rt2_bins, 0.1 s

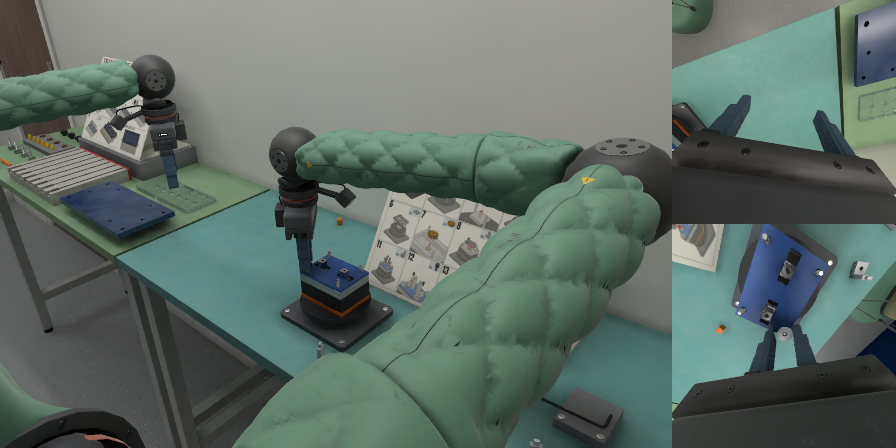R 716 86 974, 0 0 -100, -90 -43 0, 24. L 785 459 1063, 0 0 -100, 71 71 0, 88. Camera 6 -388 1487, 77 44 -46, 47 -88 -5

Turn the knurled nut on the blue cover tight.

0 128 128 129 128 129 172 198 128 128 128 128 128 128 51
